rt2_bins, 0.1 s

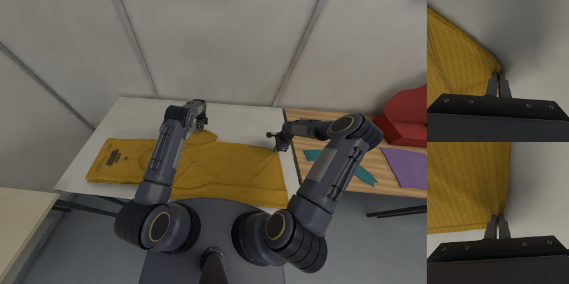R 540 -340 15, 0 0 -100, 100 0 0, 5. L 658 149 15, 0 0 -100, 100 0 0, 4. Base. Head 6 56. Camera 44 6 795, 55 6 -83, 10 -100 0

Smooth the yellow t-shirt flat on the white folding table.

0 128 128 128 128 128 128 255 128 128 128 128 128 128 243 128 128 128 128 128
